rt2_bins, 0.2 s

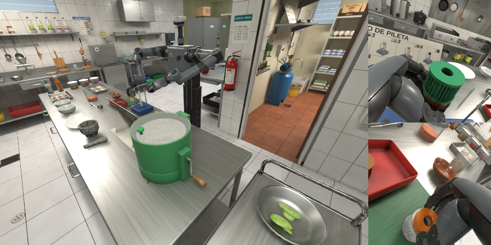R 524 -310 63, -1 0 -100, 35 -94 0, 41, tips 16 16 123, 26 73 125, 6 74 124, -14 43 57. L 584 201 274, 15 -80 -58, -98 -18 0, 49, tips 18 -12 123, 26 -79 125, 6 -77 125, -14 -43 56. Base. Camera 1233 1224 656, -60 -62 -51, -70 71 -3

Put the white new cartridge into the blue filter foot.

0 128 128 129 128 128 128 143 128 121 129 128 132 128 128 132 128 128 127 129 128 128 128 128 128 128 165 128 128 128 128 128 127 128 128 128 128 128 128 128 128 128
